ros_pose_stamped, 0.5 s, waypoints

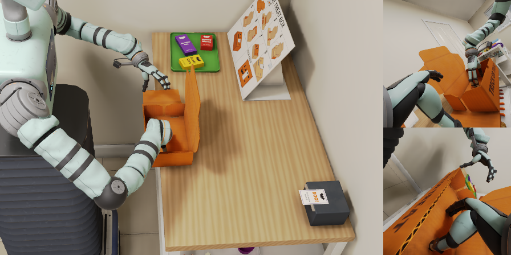R 427 -37 876, 24 -2 -97, 7 100 -1, 67, tips 13 0 104, 18 79 105, 3 79 105. L 395 161 949, 24 -58 -78, -60 54 -59, 81, tips 13 25 95, 17 -104 95, 4 -104 96. Base. Camera 330 -1157 2190, 11 67 -73, 99 -9 6
right_pose: {position: {x: 0.4267, y: -0.0375, z: 0.8758}, orientation: {x: 0.035, y: 0.992, z: -0.008, w: 0.120}}
right_gripper: {position: 0.0668}
right_thumb: {thumb_x: 0.0127, thumb_y: -0.0002, thumb_z: 0.1042}
right_index: {index_x: 0.0176, index_y: 0.0793, index_z: 0.1053}
right_middle: {middle_x: 0.0034, middle_y: 0.0791, middle_z: 0.1053}
left_pose: {position: {x: 0.3953, y: 0.1607, z: 0.9494}, orientation: {x: -0.347, y: 0.877, z: -0.333, w: 0.005}}
left_gripper: {position: 0.0806}
left_thumb: {thumb_x: 0.0127, thumb_y: 0.0249, thumb_z: 0.0946}
left_index: {index_x: 0.0174, index_y: -0.1037, index_z: 0.0949}
left_middle: {middle_x: 0.0036, middle_y: -0.1037, middle_z: 0.0964}
base: {forward: 0.0000, left: 0.0000, turn_left: 0.000}

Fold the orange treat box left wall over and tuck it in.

right_pose: {position: {x: 0.4255, y: -0.0381, z: 0.8641}, orientation: {x: 0.036, y: 0.992, z: -0.009, w: 0.122}}
right_gripper: {position: 0.0667}
right_thumb: {thumb_x: 0.0122, thumb_y: -0.0004, thumb_z: 0.1039}
right_index: {index_x: 0.0181, index_y: 0.0790, index_z: 0.1052}
right_middle: {middle_x: 0.0034, middle_y: 0.0798, middle_z: 0.1051}
left_pose: {position: {x: 0.3652, y: 0.1840, z: 0.9311}, orientation: {x: -0.176, y: 0.925, z: -0.159, w: 0.296}}
left_thumb: {thumb_x: 0.0126, thumb_y: 0.0249, thumb_z: 0.0946}
left_middle: {middle_x: 0.0032, middle_y: -0.1030, middle_z: 0.0964}
